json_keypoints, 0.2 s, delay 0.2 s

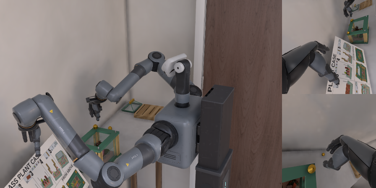R 559 -31 192, 0 0 -100, 85 -53 0, 36, tips 17 21 123, 26 73 125, 6 73 125, -13 40 67. L 449 500 334, 1 -1 -100, -76 64 -1, 96, tips 17 13 122, 29 -106 123, 6 -107 125, -18 -107 121. Camera -452 1289 1015, 44 -81 -39, -88 -47 -3
{"right": {"points": [558.5, -30.9, 311.9, 535.1, -16.2, 191.8, 582.8, -46.0, 192.1], "thumb": [16.7, 20.6, 123.3], "index": [25.9, 73.4, 124.8], "middle": [5.6, 73.4, 124.8], "ring": [-13.1, 40.2, 66.7]}, "left": {"points": [448.4, 500.5, 453.8, 405.0, 537.1, 333.2, 493.7, 462.3, 334.4], "thumb": [16.9, 12.7, 122.0], "index": [29.1, -106.0, 123.5], "middle": [5.6, -106.9, 124.6], "ring": [-18.0, -107.0, 121.0]}}

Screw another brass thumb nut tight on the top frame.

{"right": {"points": [595.6, -86.5, 230.2, 574.1, -68.0, 110.2, 617.2, -104.3, 110.1], "thumb": [16.3, 20.0, 123.6], "index": [25.9, 73.8, 124.8], "middle": [5.6, 74.1, 124.9], "ring": [-13.1, 40.2, 66.8]}, "left": {"points": [448.8, 500.6, 453.4, 405.3, 537.3, 332.9, 494.0, 462.5, 334.0]}}
